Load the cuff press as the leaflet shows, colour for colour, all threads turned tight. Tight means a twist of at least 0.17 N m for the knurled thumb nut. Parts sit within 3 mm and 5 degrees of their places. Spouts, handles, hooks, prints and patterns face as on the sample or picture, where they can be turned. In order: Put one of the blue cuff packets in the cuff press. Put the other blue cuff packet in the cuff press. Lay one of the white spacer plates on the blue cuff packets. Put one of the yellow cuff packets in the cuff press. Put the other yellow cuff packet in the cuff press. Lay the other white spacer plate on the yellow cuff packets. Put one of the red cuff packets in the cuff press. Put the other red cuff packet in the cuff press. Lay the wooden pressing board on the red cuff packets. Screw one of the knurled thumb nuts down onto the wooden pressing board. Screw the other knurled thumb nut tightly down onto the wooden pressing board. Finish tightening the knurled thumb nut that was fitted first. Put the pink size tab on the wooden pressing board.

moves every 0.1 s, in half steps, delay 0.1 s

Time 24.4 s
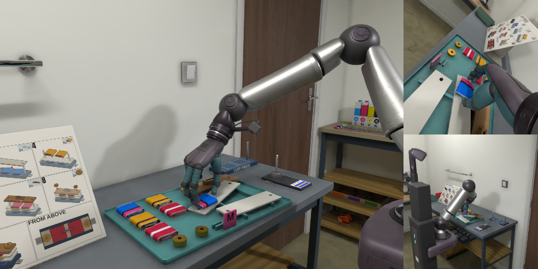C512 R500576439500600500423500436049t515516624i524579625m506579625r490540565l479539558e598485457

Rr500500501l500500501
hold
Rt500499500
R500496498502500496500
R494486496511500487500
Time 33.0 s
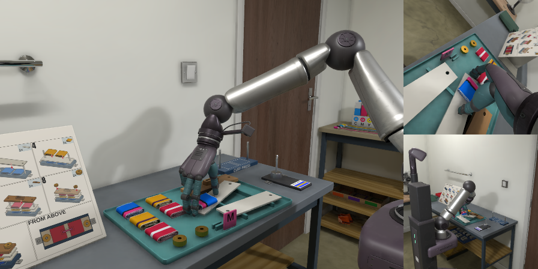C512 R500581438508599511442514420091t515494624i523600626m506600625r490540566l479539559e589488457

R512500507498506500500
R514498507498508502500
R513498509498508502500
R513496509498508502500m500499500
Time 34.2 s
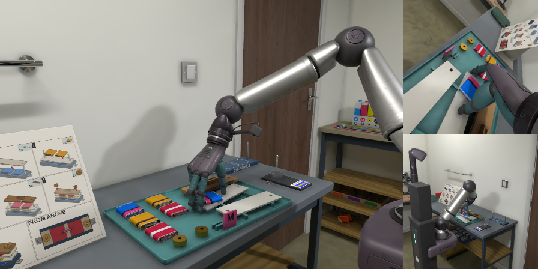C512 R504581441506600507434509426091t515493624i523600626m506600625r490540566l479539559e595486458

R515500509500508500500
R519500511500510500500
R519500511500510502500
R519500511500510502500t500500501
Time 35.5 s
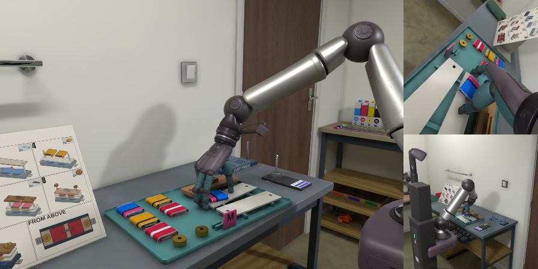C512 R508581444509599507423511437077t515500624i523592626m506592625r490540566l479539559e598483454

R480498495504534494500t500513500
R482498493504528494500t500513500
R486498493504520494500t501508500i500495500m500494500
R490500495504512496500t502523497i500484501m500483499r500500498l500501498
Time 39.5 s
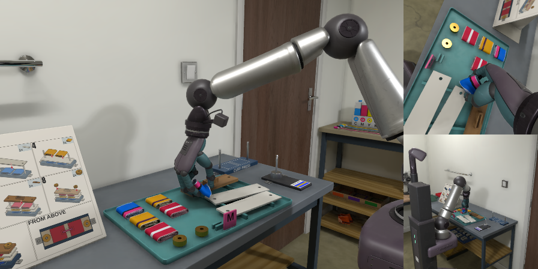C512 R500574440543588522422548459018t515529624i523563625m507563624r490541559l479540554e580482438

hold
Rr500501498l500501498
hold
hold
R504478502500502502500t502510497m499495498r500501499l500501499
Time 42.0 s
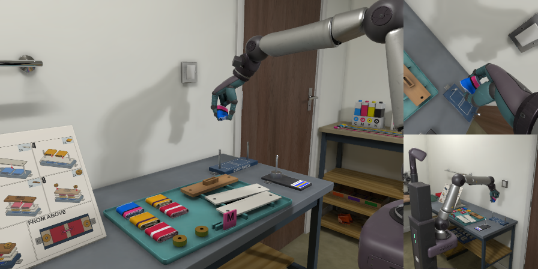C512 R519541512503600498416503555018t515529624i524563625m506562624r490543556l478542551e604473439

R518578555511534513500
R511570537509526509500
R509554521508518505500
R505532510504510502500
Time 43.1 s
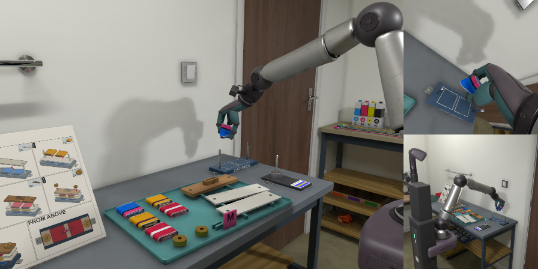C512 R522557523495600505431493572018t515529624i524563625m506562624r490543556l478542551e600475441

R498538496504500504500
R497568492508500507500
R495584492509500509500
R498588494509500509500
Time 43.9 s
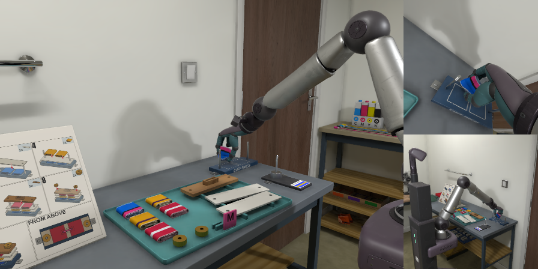C512 R520578522488599512432483571018t515529624i524563625m506562624r490543556l478542551e597479447

R502506500
hold
hold
R498498502t500505499i499497499m500497499
R496498504t500501500i500499500m500499500
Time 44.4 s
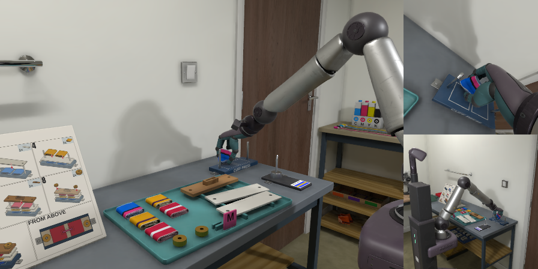C512 R520579522488598513432482571018t515529624i524563625m506562624r490543556l478542551e596479448

R496500504t500498500i500502500m500502500
R498500502t500497500i500504500m500504500
hold
R500498500i500502500
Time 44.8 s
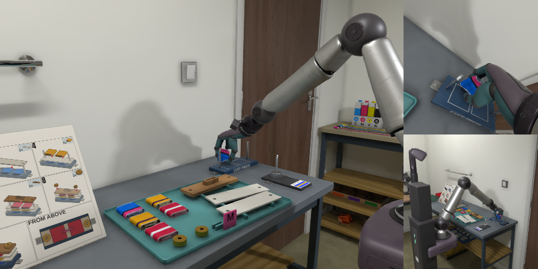C512 R520579523488598513432482571024t515526624i524566625m506566624r490543556l478542551e596480448

R502498500
hold
hold
hold
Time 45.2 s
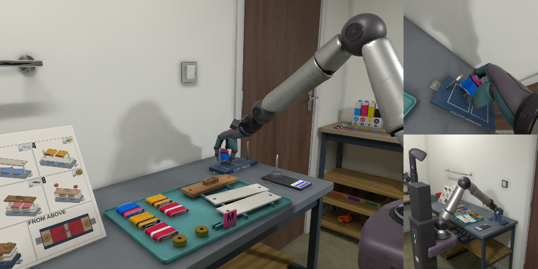C512 R520579523488598513432483571026t515526624i524566625m506566624r490543556l478542551e596480448

R502498498t500497500i500504500m500503500r500499502l501498502
Rm500504501r500498506l501498503
R504496496r500499505l501498506
R502494494r500499503
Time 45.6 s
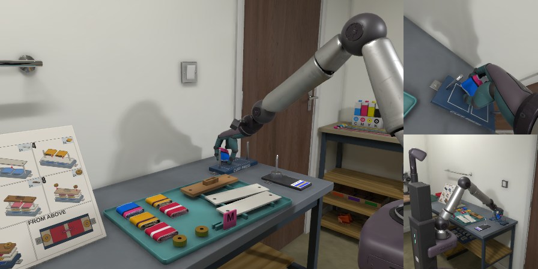C512 R520579523488598513432482571032t515523624i524570625m506570625r490541561l479539555e596480448

R502488494498500498500r500500502
R502484494494500494500r500500502l500500502
R502478494493500491500r500500502l500500502
R502478494492500493500m500501500r500500502
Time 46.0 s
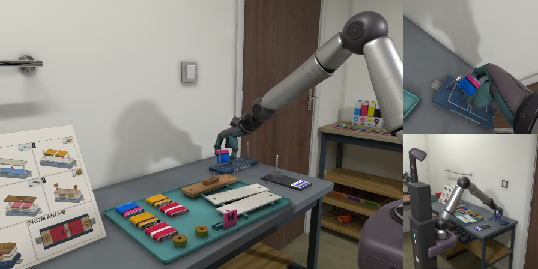C512 R520577522491599510431486571033t515523624i524570625m506570625r490541563l479539558e596479446

R502482496494500496500r500500502l500500502
hold
Rr500499501
Rr500499501
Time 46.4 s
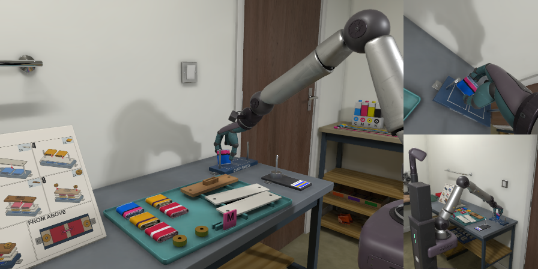C512 R520575521493599507431490572033t515523624i524570625m506571625r490540565l478539560e596478446

hold
Rt500504500i500496500m500495500
R500490498498500498500t501510498i499496499m500495498r500500499l501500499
R500482496t500504500i500496500m500496500r500500501l501500500
R500482494498500498500t501511497i499495499m500495498r500500499l500500499
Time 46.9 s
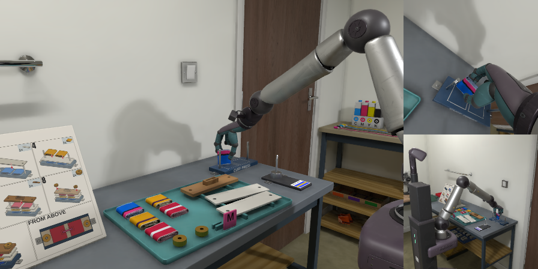C512 R520574521494600507431491572022t515529623i523567625m506566624r490540565l479539559e596478445

R503490490t502523492i499488497m500488496r500500497l500500497
R505498486t500503500i500499500m500498500r500501500l500500499
R505504486t500503500i500497500m500498500r500501498l500500498
R505504490t500498501i500499500m500501501r500500497l501500498
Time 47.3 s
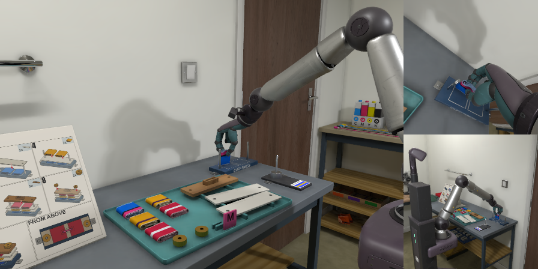C512 R521573519494600506431491572012t515536622i523563625m506562624r490541564l479539558e596477443

Ri500497500m500499500r500500497
Rt501499501i500499500r500500497l501501498
Rt501498501i500500501m500500501r500501498l500501498
Ri500501500
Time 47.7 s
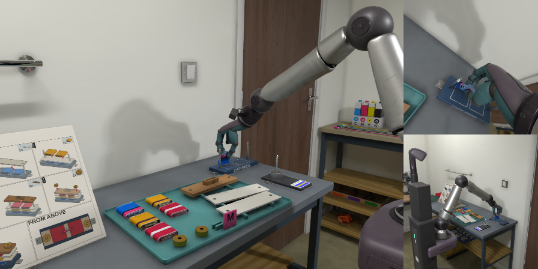C512 R521573519494600506431491572012t516534623i523562625m506561624r490541561l479540555e596477443

R502498498t500496501i500503500m500504501r499501500l499500500
R504502494t499496501r499500501l500500502
R509506491r500500502l500499502
R513512489t499496500i500502500m500502500r500499505l501499504
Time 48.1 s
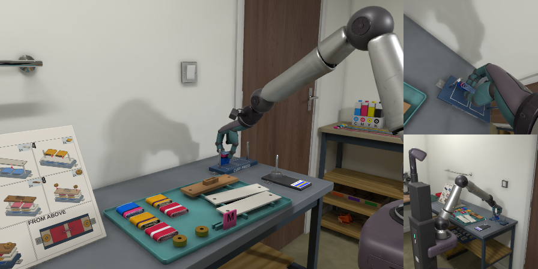C512 R521574518494600506431491572019t515530624i523565625m506565625r490541561l478540556e597477443

R513512489t500497500r500499505l501499503
R509508493r500499503
Rr500500501l500500501
Rl500500501
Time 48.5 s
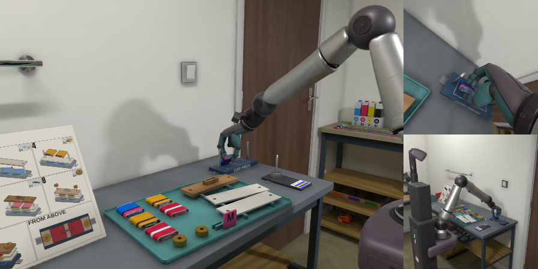C512 R523576517494600506431491572023t515528624i523566625m506566625r490540566l479539559e597476443

Rt500497500i500503500m500503500
R502502498t500485500i500515500m500515500
R504504498t500483500i500517500m500517500
R506508498t500486500
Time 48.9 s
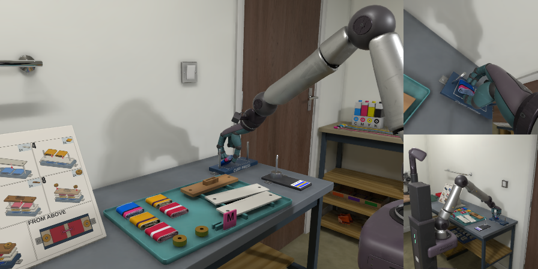C512 R523576516494600506431491572046t515517624i524578625m506578625r490540566l479539559e597476443

R506508498i500506500
R504510498
R502510496
R502508496
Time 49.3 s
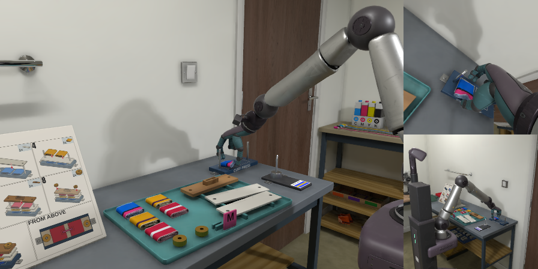C512 R523578516494600506431491572059t515510624i524584625m506584625r490540566l479539559e597477443

R504506496
hold
R504500498498500498500
R500492502496500496500
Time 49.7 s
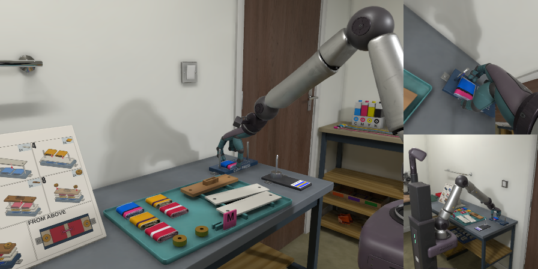C512 R524579516494600506431492572059t515510624i524584625m506584625r490540566l479539559e597477443

R496484506492500493500
R491480509492500493500
R491480513492500493500
R493486510494500494500
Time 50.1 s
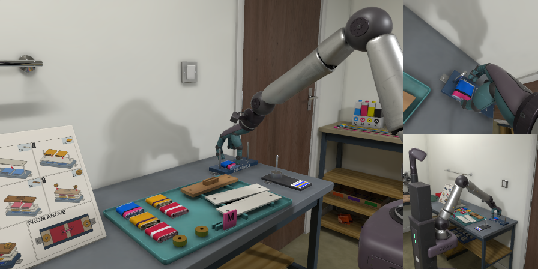C512 R523576517498600502431498572059t515510624i524584625m506584625r490540566l479539559e596477444

R498492506
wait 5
R500498500
hold
hold
hold
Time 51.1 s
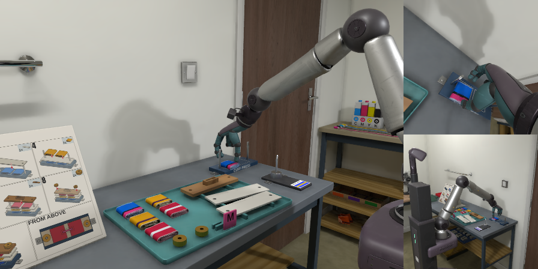C512 R522575518500600500431500572059t515510624i524584625m506584625r490540566l479539559e595478444

R502500494
R505504488500502502500
R507514482500504502500
R509524483500506500500
R507526488
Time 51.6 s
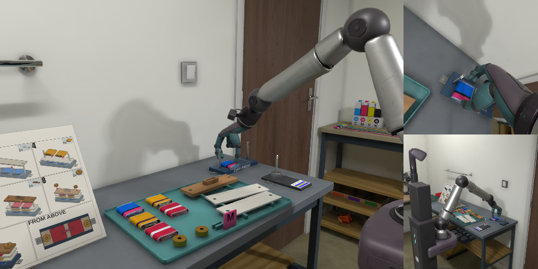C512 R523577516500600500432500573059t515510624i524584625m506584625r490540566l479539559e594477443

R504520494
R502512498500502500500
hold
hold
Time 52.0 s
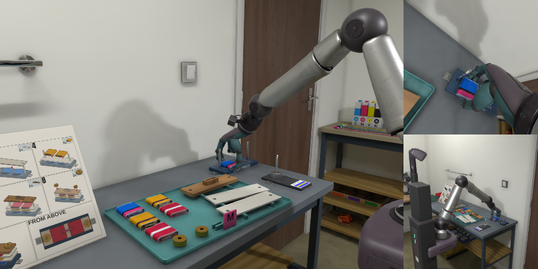C512 R523580515500600500433500574059t515510624i524584625m506584625r490540566l479539559e593478443

hold
Rt500506500i500495500m500495500
hold
Ri500495500
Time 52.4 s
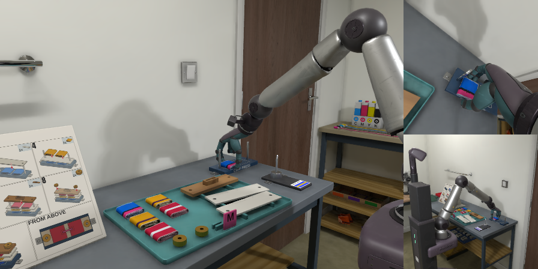C512 R523580515500600500433500574052t515513624i524581625m506581625r490540566l479539559e593478443

Rt500508500i500497500
Rt502524496i499489499m500490498r500500498l500500498
Rt503538489i498482497m500483495r500500497l501500497
Rt503532489i499482496m500482495
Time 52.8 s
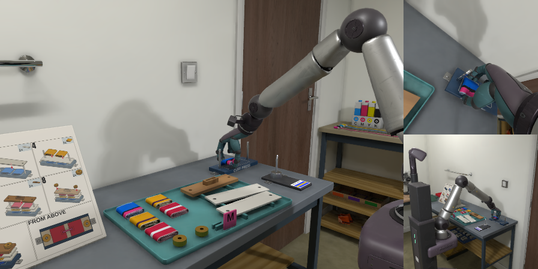C512 R523580515500600500433500574023t516533622i523571624m506572623r490540564l479539558e593478443

Rt501511497i500493499m500493499r500500497l501501497
R500494500t499496503i500496500m500497501r500500497
R502492500t498487506i501501502m500502503l500500498
R500490506500498500500t498487505i501502502m500502503r500500497l500500498
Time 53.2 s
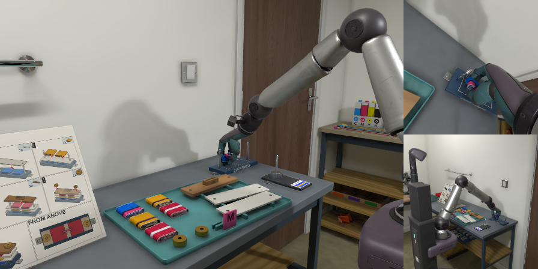C512 R523580515500600500433500574007t517541620i523563623m506564623r490540561l479540555e593478443

R497492516500494500500t499479504i501513502m500512502
R495496520500492502500r500501499l500501499
R497502514r500502500l500501500
R500506504r500501501l500500501
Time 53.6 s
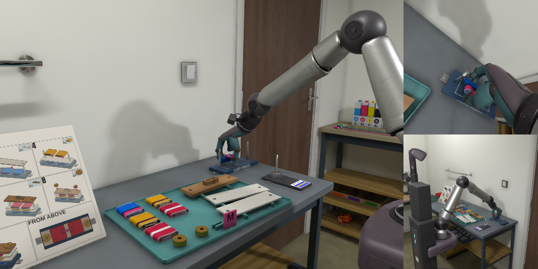C512 R522580518500600500431500572039t515521624i524575625m506575625r490541559l479540553e594479446

R500504500500500500500t500498500i500501500r500500502l500500502
Rt500498500i500501500m500501500
Rr500500502l500499502
Rt500498500r500500502l501499502
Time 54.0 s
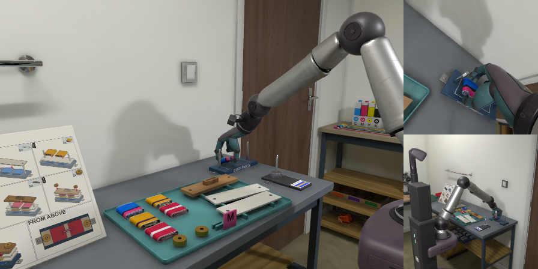C512 R522580518500600500431500572043t515519624i524576625m506577625r490541562l478540556e594479446

R502498498
Rt500498500i500501500m500501500r500500502
Rt500496501i500503500m500503501l500500502
Rt500494501i500505500m500505501r500500502
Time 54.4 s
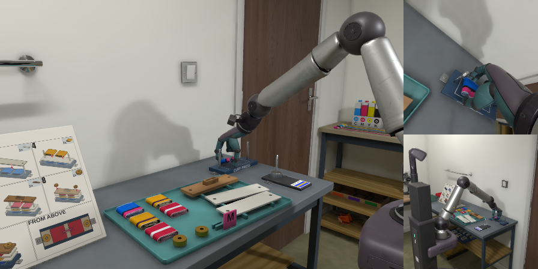C512 R522580518500600500431500572048t515515624i524578625m506579625r490541564l479539558e594479446

Rt500494500i500505500m500505500r499500502
Ri500504500l500500501
Rm500502500r500499501l500500501
hold
